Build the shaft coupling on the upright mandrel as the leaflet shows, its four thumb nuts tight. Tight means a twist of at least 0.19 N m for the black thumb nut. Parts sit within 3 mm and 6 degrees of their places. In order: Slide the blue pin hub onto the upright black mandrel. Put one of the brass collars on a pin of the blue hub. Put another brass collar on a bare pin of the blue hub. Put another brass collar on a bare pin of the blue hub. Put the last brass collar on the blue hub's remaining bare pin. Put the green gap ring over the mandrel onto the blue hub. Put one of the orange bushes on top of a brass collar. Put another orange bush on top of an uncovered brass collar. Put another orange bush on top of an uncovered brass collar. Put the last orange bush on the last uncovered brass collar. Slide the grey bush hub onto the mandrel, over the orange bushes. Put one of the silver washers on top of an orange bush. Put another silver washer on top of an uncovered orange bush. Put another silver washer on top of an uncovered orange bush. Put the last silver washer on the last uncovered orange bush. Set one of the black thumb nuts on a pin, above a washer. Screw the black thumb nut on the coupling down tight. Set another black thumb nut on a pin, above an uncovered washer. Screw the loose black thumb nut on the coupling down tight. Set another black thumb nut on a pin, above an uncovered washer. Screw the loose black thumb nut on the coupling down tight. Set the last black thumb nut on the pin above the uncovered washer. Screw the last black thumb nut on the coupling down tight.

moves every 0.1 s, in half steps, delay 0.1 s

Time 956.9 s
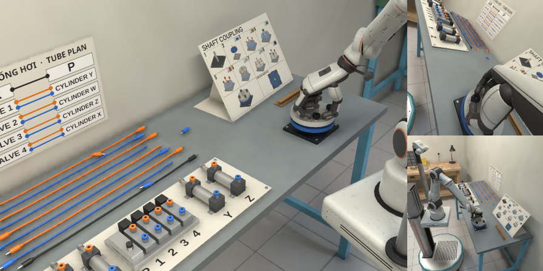C534 R588699563500600500400500508015t524540654i526590656m509563599r486559589l470558580e625569486

Rt485506500i514494500
Rt492507500i508494500
Rt499508499i500493498
Rt505509499i495491498
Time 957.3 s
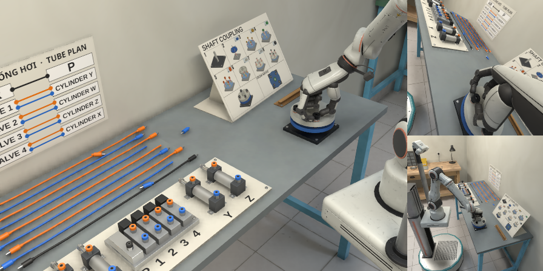C534 R588699563500600500400500508006t508546654i541583656m509563599r486559589l470558580e626569486

Rt506508498i494492497
Rt507505499
Rt507504498i496495497
Rt508504498i495496497
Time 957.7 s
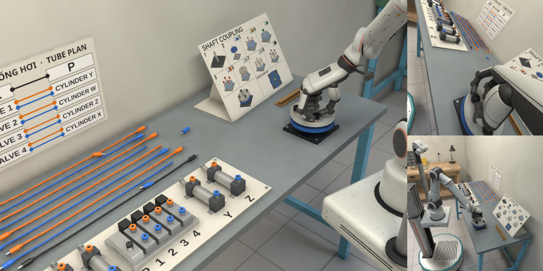C534 R588699563500600500400500508001t511549654i538581656m509563599r486559589l470558580e626569486

Rt509504498i494496497
Rt510504498i493496497
Rt511505497i493495497
Rt511506497i494494497
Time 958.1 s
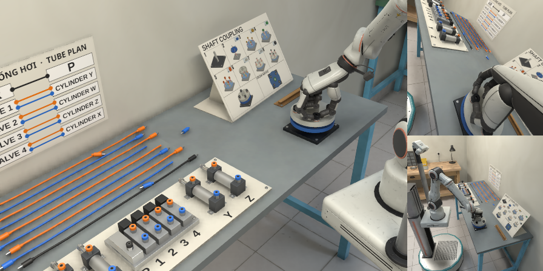C534 R588699563500600500400500508008t519545655i530585657m509563599r486559589l470558580e625569486

Rt509507497
hold
Rt502498499i499502499
Rt501495499i499505499
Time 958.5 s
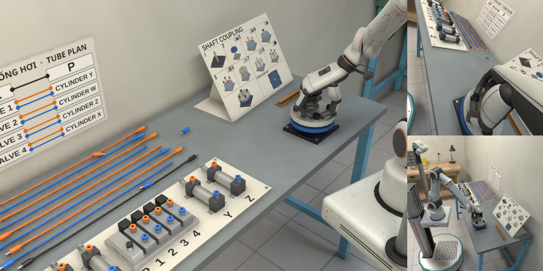C534 R588699563500600500400500508009t525544655i526585657m509563599r486559589l470558580e625569486

R501500496t499495499i500504499
Rt493498500i506502500
Rt487502500i512498500
Rt484506500i514494500
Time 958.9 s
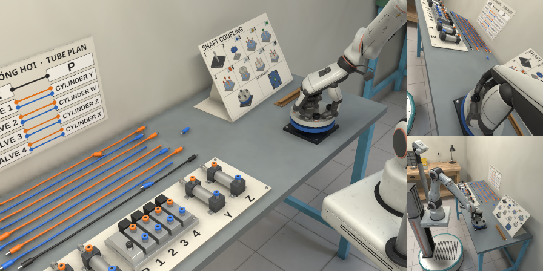C534 R588699563500600500400500508015t519540654i532590656m509563599r486559589l470558580e625569486

Rt489507500i510493500
Rt497507500i503493499
Rt504508499i497492498
Rt506509498i494491497
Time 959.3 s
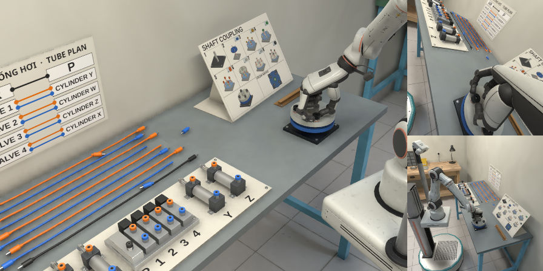C534 R588699563500600500400500508002t510548654i540581655m509563599r486559589l470558580e625569486

Rt506506499i495494498
Rt506505499
Rt507504498i495496497
Rt509504498i495496497
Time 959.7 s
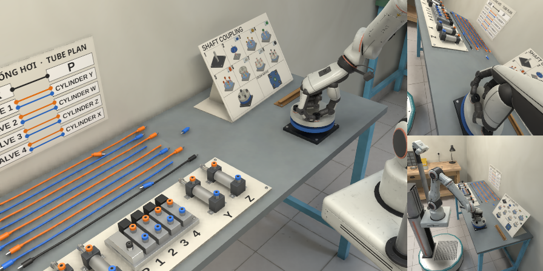C534 R588699563500600500400500508002t512549655i537581656m509563599r486559589l470558580e626569486

Rt510504498i493496497
Rt510504498i493496497
Rt510505497i493495497
Rt510506497i495494497
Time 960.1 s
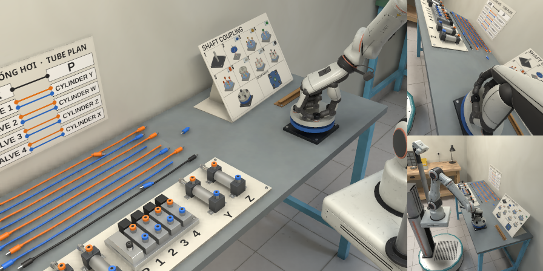C534 R588699563500600500400500508008t520544655i529585657m509563599r486559589l470558580e625569486

hold
Rt503499499i498501499
Rt501496500i499504500
Rt500495500
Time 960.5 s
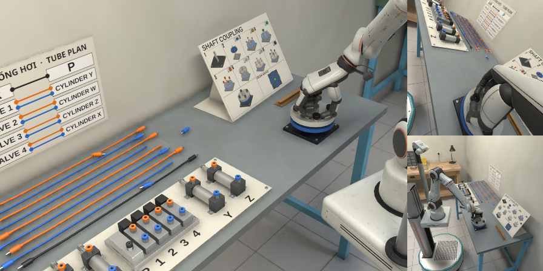C534 R588699563500600500400500508010t526543654i525587656m509563599r486559589l470558580e625569486

Rt496497500i504502500
Rt489500500i510499500
Rt485504500i515496500
Rt486506500i512494500
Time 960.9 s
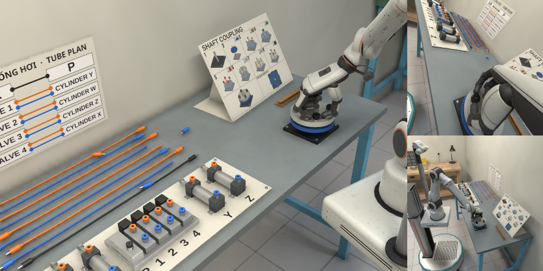C534 R588699563500600500400500508013t516541654i535588657m509563599r486559589l470558580e626569486

Rt494507500i506494499
Rt501509499i499492498
Rt506510498i495491497
Rt507507498
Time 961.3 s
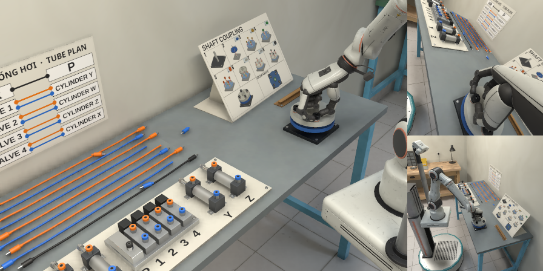C534 R588699563500600500400500508002t510549654i540580655m509563599r486559589l470558580e626569486

Ri495495498
Rt507504498
Rt508504498i494496497
Rt509504498i494496497
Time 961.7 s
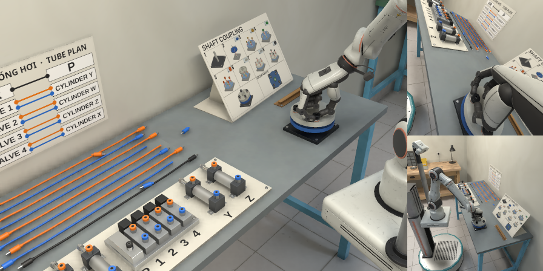C534 R588699563500600500400500508003t513548655i537581656m509563599r486559589l470558580e625569486

Rt510504497i493496496
Rt510505497i493495497
Rt510506497i494494497
Rt509507497
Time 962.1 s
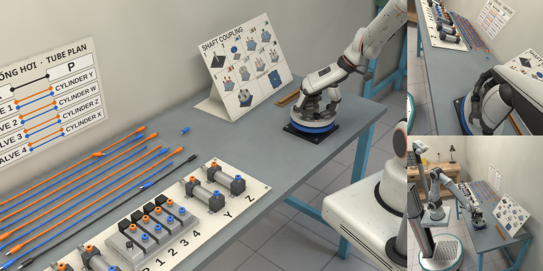C534 R588699563500600500400500508009t522544655i527585656m509563599r486559589l470558580e625569486

Rt505500499i498500499
Rt502497499i499503499
Rt501496499i500504499
Rt498496500i502503500
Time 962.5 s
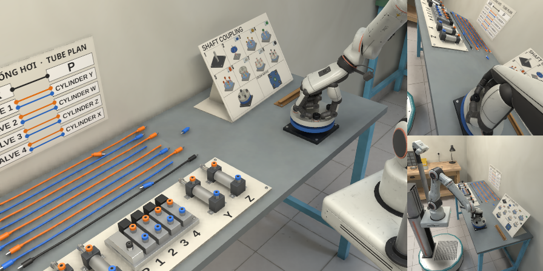C534 R588699563500600500400500508012t526542654i525588656m509563599r486559589l470558580e625569486

Rt491499500i507501500
Rt486503500i513497500
Rt484506500i514494500
Rt490507500i508493500
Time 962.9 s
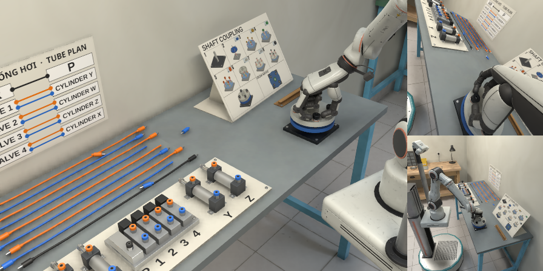C534 R588699563500600500400500508013t515541654i536588656m509563599r486559589l470558580e626569486

Rt498508500i501493499
Rt505509499i496492498
Rt506509498i495492497
Rt507505499
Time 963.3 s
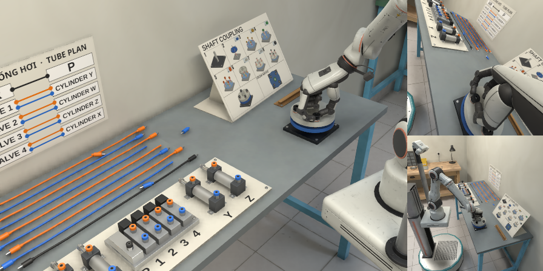C534 R588699563500600500400500508001t510549654i539580656m509563599r486559589l470558580e626569486

Ri496495497
Rt508504498i495496497
R501500498t509503497i494496497
Rt510504497i493496497
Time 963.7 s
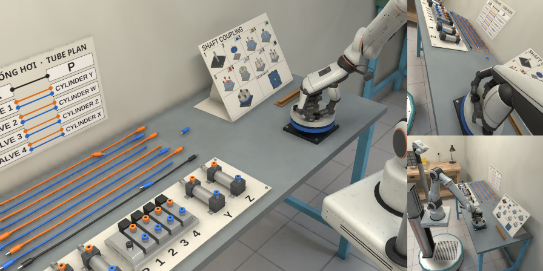C534 R588699563500600500400500508003t513548655i537582656m509563599r486559589l470558580e625569486

Rt511504497i493496497
Rt510506497i493495497
Rt509507497
Rt507507497
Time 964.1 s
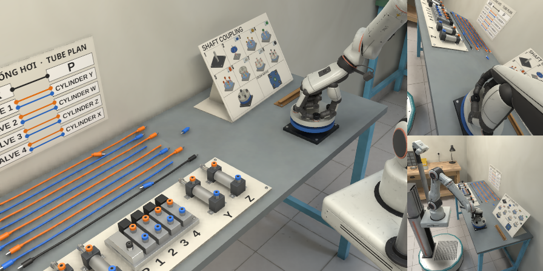C534 R588699563500600500400500508009t522544654i527585656m509563599r486559589l470558580e625569486

Rt503498500i499501500
Rt502495500i499504500
Rt500495500
Rt495497500i505502500
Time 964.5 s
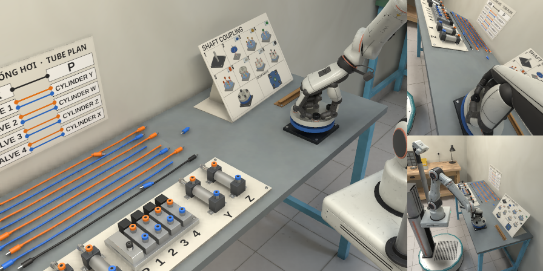C534 R588699563500600500400500508013t526541654i525588656m509563599r486559589l470558580e625569486

Rt488501500i511499500
Rt484505500i515495500
Rt487507500i511494499
Rt494508500i504493499
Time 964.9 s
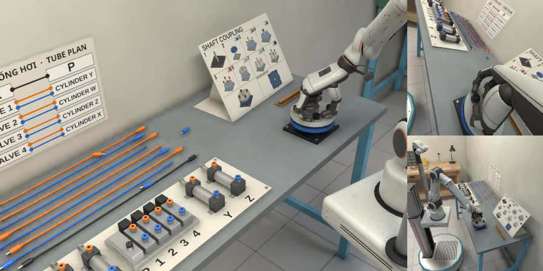C534 R588699563500600500400500508009t510544654i540585656m509563599r486559589l470558580e626569486

Rt502509499i498492498
Rt506509498i495491497
Rt507506499i495494498
hold
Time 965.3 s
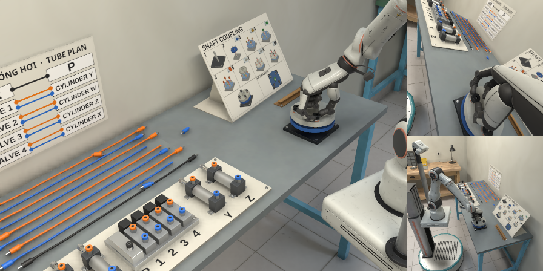C534 R588699563500600500400500508001t510549655i539580655m509563599r486559589l470558580e626569486

Rt507504498i495496497
Rt509504497i495496497
Rt510504497i494496497
Rt510504497i493496497
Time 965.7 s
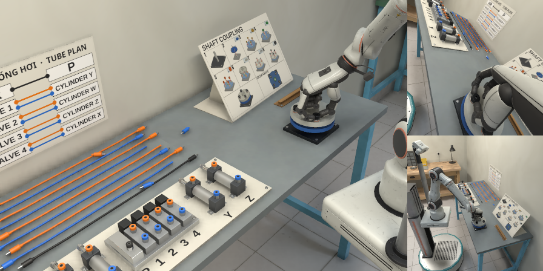C534 R588699563500600500400500508004t514547655i535582656m509563599r486559589l470558580e626569486

Rt510505497i493495497
Rt509506497i494494497
Rt508507497
Rt504499500i498501500
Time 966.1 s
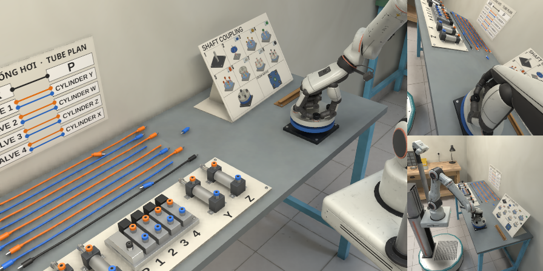C534 R588699563500600500400500508009t523544655i526585656m509563599r486559589l470558580e625569486

Rt502497500i499504500
Rt501495499i499505499
Rt497496499i503503499
Rt491499500i509500500
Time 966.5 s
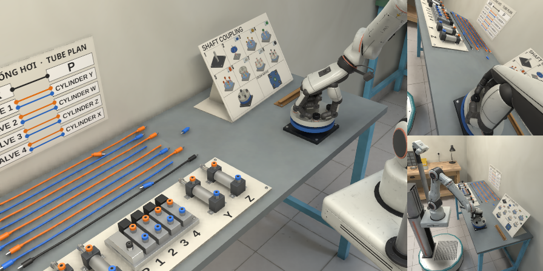C534 R588699563500600500400500508015t526540654i525589656m509563599r486559589l470558580e625569486

Rt485504500i514496500
Rt485507500i513494500
Rt491507500i507493500
Rt499508499i500492499
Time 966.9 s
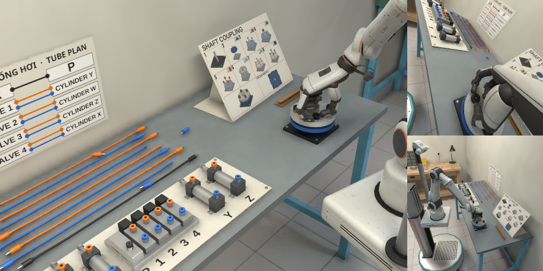C534 R588699563500600500400500508007t509545654i541584656m509563599r486559589l470558580e626569486

Rt505509499i495491498
Rt507509498i495492497
Rt507505499i496495498
Rt507504498i495495497
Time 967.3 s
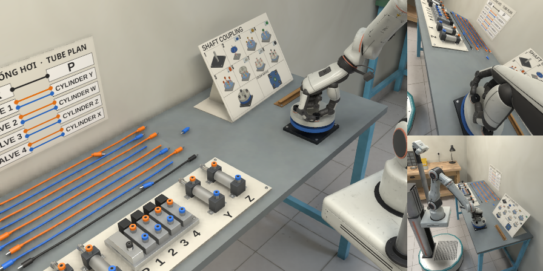C534 R588699563500600500400500508001t511549655i539580656m509563599r486559589l470558580e626569486

Rt508504498i494496497
Rt509504497i494496496
Rt510505497i494496496
Rt511505497i494495496
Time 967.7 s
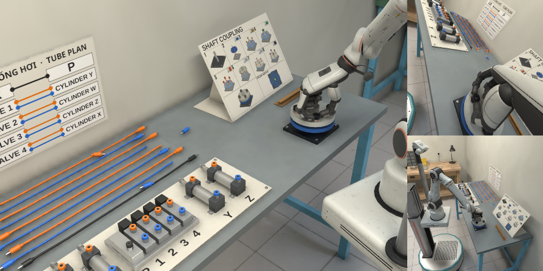C534 R588699563500600500400500508006t516546655i534583656m509563599r486559589l470558580e626569486

R501500498t510506497i494494497
Rt509507497
Ri498493497
Rt502498500i498502500
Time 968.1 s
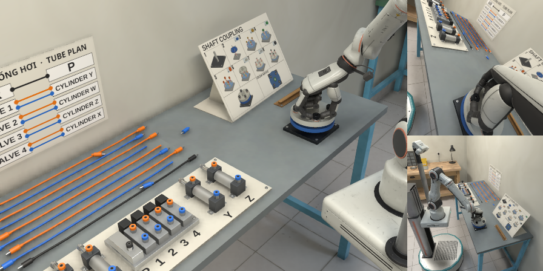C534 R588699563500600500400500508009t525544654i526585656m509563599r486559589l470558580e625569486

Rt501495500i499505500
Rt499495500i501504500
Rt493497500i506502500
Rt487502500i512498500
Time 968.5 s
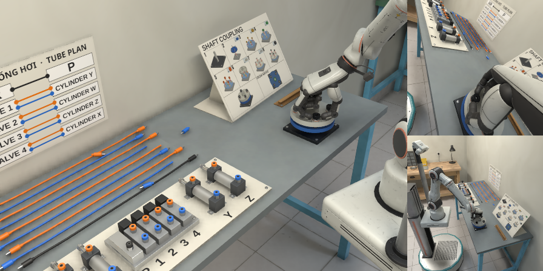C534 R588699563500600500400500508015t525540654i526590656m509563599r486559589l470558580e625569486

Rt484506500i514495500
Rt489507499i510494499
Rt496507499i503493498
Rt503509499i497492498
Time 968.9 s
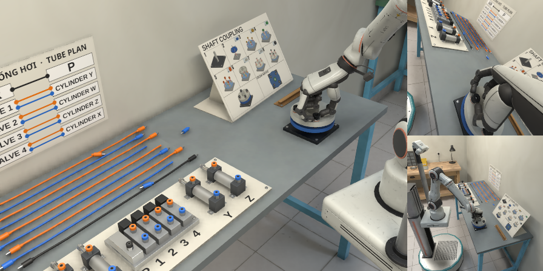C534 R588699563500600500400500508006t509546654i541583656m509563599r486559589l470558580e625569486

Rt506509499i495491498
Rt507506499
Ri496495498
Rt508504498i495496497
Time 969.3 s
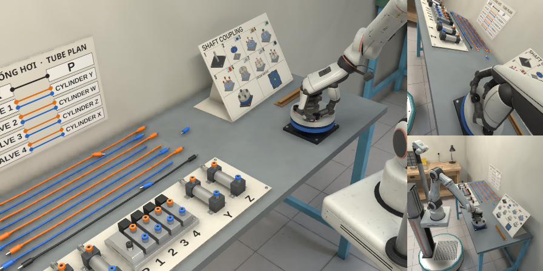C534 R588699563500600500400500508001t511549655i539580656m509563599r486559589l470558580e625569486

Rt509504498i494496497
Rt510504497i493496496
Rt510505497i493496497
Rt510506497i493495497
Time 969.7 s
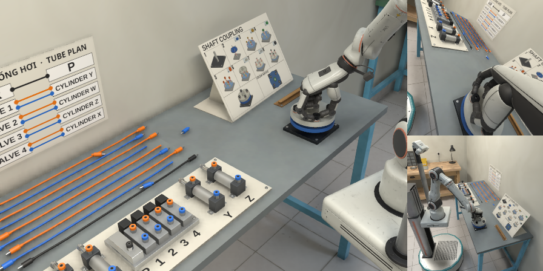C534 R588699563500600500400500508007t517546655i533584656m509563599r486559589l470558580e625569486

Rt509507497i495494497
Rt507507497
Rt503499500i498501500
Rt502496500i499504500
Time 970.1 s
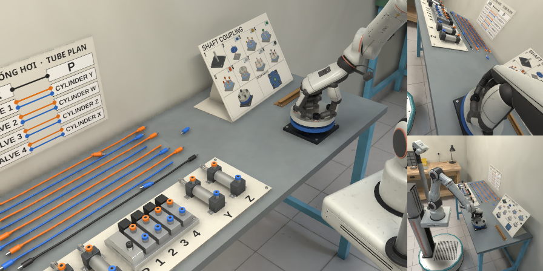C534 R588699563500600500400500508009t525544654i526585656m509563599r486559589l470558580e625569486

Rt501495500i499505500
Rt496497499i504503499
Rt489500500i510499500
Rt484504500i514495500
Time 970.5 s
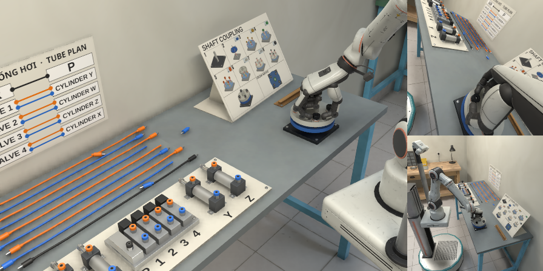C534 R588699563500600500400500508015t521540654i529590656m509563599r486559589l470558580e625569486

Rt486506500i512494500
Rt494507499i506494499
Rt501508499i499492498
Rt506510498i495491497
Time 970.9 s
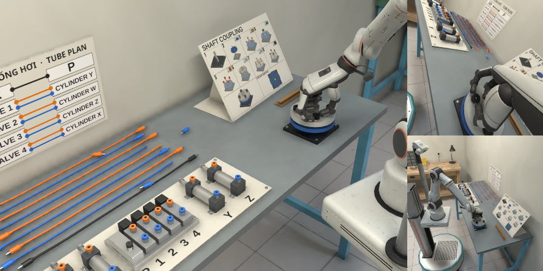C534 R588699563500600500400500508005t509546654i541583656m509563599r486559589l470558580e625569486

Rt507507499
Ri496495498
Rt507504499i495495498
Rt508504498i494496497
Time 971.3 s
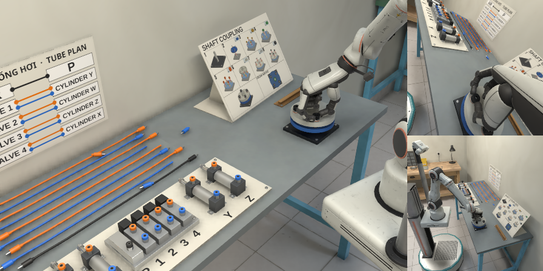C534 R588699563500600500400500508002t512549654i538581656m509563599r486559589l470558580e626569486

Rt510504498i494496497
Rt510504497i493496496
Rt511505497i494495497
Rt510506497i494494497
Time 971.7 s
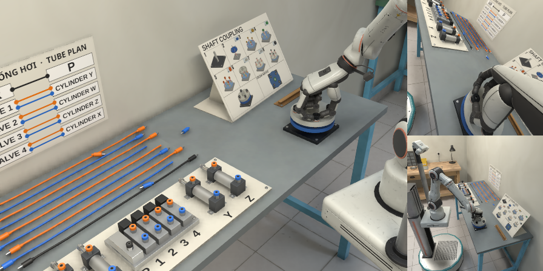C534 R588699563500600500400500508008t520545655i530585656m509563599r486559589l470558580e625569486

Rt508507497
Rt504500500i498500500
Rt502497500i499503500
Rt501495499i499505499
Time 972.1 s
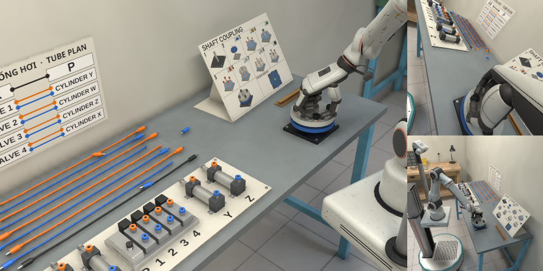C534 R588699563500600500400500508010t525543655i526586657m509563599r486559589l470558580e625569486

Rt498496499i501503499
Rt491499500i507501500
Rt486503500i513497500
Rt485507500i515494500
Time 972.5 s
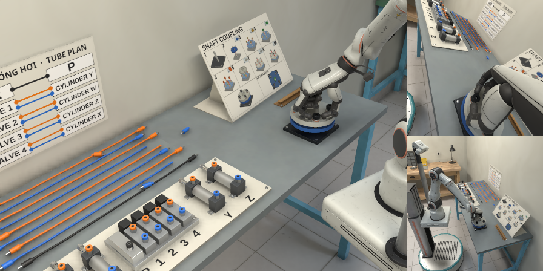C534 R588699563500600500400500508015t518540654i532589656m509563599r486559589l470558580e625569486

Rt491507500i509493500
Rt498508500i502493499
Rt504509499i496492498
Rt506509498i494492497
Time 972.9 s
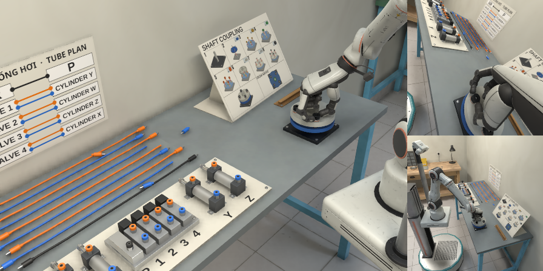C534 R588699563500600500400500508002t510549654i540580655m509563599r486559589l470558580e625569486

Rt506505499
R501500498t506504498i495495497
Rt508504498i495496497
Rt509504497i494496497
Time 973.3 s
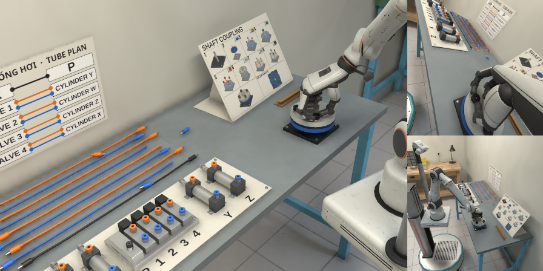C534 R588699563500600500400500508002t512549655i537581656m509563599r486559589l470558580e625569486

Rt510504497i493496497
Rt511504497i494495497
Rt510505497i494495497
Rt509507497i496494497
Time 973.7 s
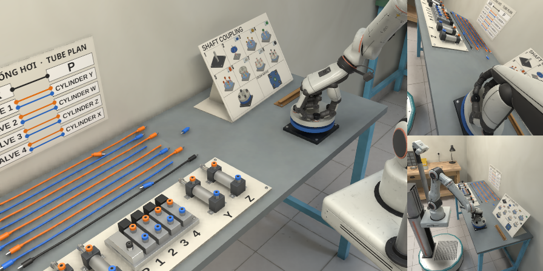C534 R588699563500600500400500508008t521544654i529585656m509563599r486559589l470558580e625569486

Rt507507497
Rt503498500i498501500
Rt502495500i499504500
Rt500495500i500504500
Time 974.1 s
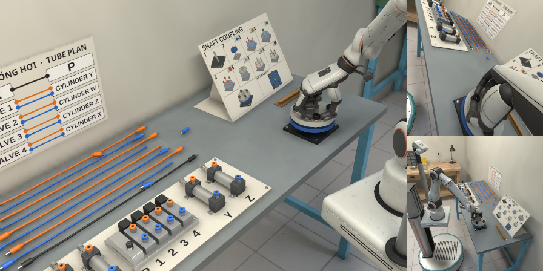C534 R588699563500600500400500508011t526543654i525587656m509563599r486559589l470558580e625569486

Rt494497500i505502500
Rt487501500i511499500
Rt484505500i514495500
Rt488507500i511494499
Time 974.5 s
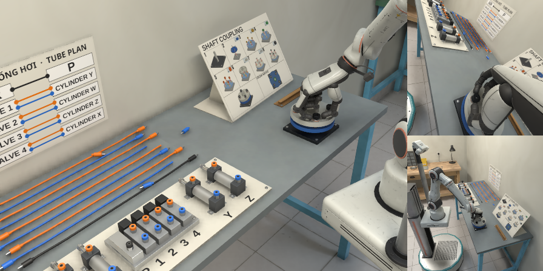C534 R588699563500600500400500508013t514541654i536588656m509563599r486559589l470558580e626569486

Rt495508500i504493499
Rt502509499i498492498
Rt506509498i495491497
Rt507506499
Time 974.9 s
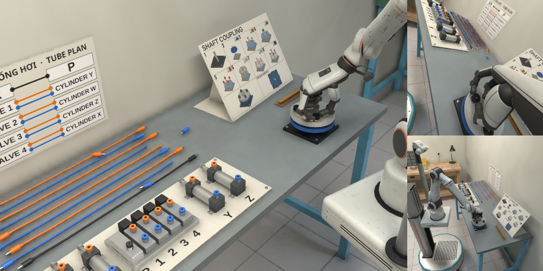C534 R588699563500600500400500508001t510549654i539580655m509563599r486559589l470558580e626569486

Ri496495498
Rt507504498i495496498
Rt508504497i494496497
Rt510504497i494496497
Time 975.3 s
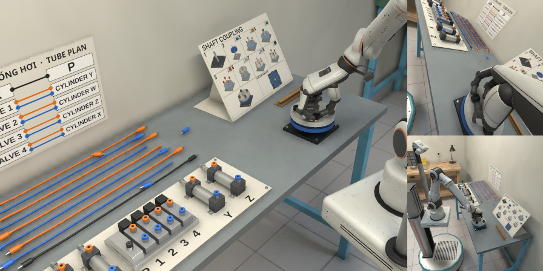C534 R588699563500600500400500508004t513548655i536582656m509563599r486559589l470558580e626569486

Rt511504497i494496497
Rt511505497i493495497
Rt510506497i494495497
Rt508507497
